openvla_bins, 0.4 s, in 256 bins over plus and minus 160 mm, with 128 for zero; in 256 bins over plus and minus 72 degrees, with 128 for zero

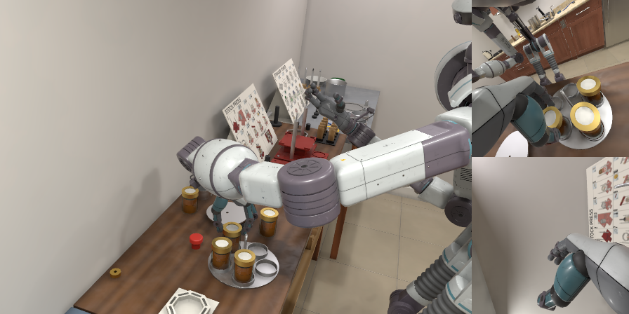R 319 -232 1620, -40 -43 -81, -76 -34 55, 80, tips 21 7 153, 33 108 155, 9 108 155. L -11 210 1337, -7 91 41, -100 -4 -7, 49, tips 21 -23 153, 34 -92 155, 8 -93 154. Base. Camera 862, 7 -90 -43

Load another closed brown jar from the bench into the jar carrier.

128 128 128 128 128 128 172 128 128 128 128 128 128 128 128 128 128 129 129 128 128 128 74 128 128 128 128 128 128 128 128 128 128 128 128
